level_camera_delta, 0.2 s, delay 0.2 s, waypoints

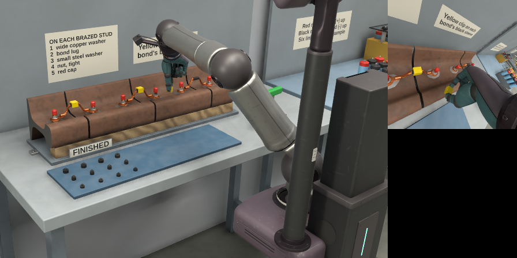R -55 578 1618, 0 100 0, 16 0 99, 7, tips 15 31 124, 15 61 126, 7 45 64, -10 41 58, -21 40 53. Base. Camera 1539, 2 41 91, 100 -4 0

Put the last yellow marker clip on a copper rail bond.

R525493548500524500493t501509497i501491497m500500500r500500500l500500500 B499500500
